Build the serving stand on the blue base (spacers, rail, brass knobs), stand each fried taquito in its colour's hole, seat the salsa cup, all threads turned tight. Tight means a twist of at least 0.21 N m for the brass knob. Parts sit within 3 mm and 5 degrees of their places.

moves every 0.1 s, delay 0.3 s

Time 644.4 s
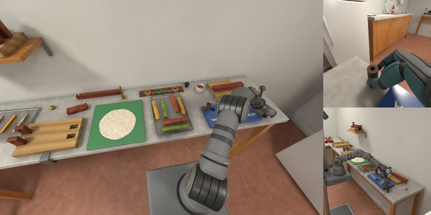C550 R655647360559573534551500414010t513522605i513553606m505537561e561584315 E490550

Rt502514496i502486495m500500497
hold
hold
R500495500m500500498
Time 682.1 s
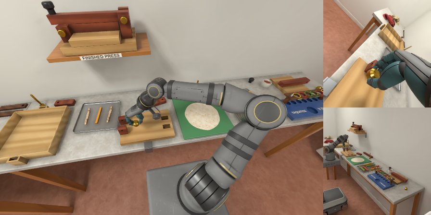C550 R470621327500600500401500488020t513522604i517555605m503554605e567570302 E490550

hold
hold
hold
B500497500
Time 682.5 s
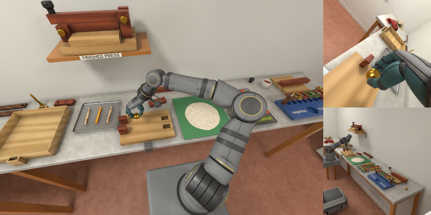C550 R469621335500600499402500479020t513522604i517555605m503554605e564575308 E490550

B500492500
B500485500
B500478500
B500472500
B500467500
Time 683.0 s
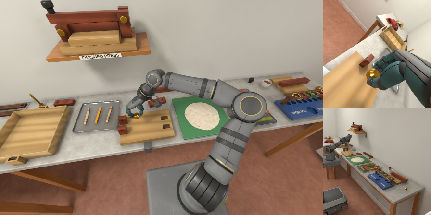C550 R470621335501600499402501479020t513522604i517555605m503554605e564575308 E490550

B500461500
B500455500
B500450500
B500446500
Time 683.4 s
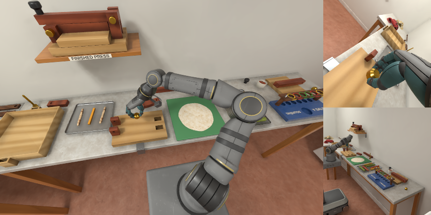C550 R470621335501600499402500479020t513522604i517555605m503554605e564575308 E490550

B500441500
B500437500
B500434500
B500431500
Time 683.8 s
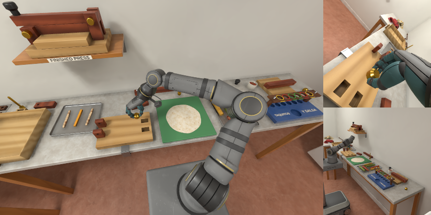C550 R469621335501600499402500479020t513522604i517555605m503554605e564575308 E490550

B500428500
B500425500
B500424500
B500423500
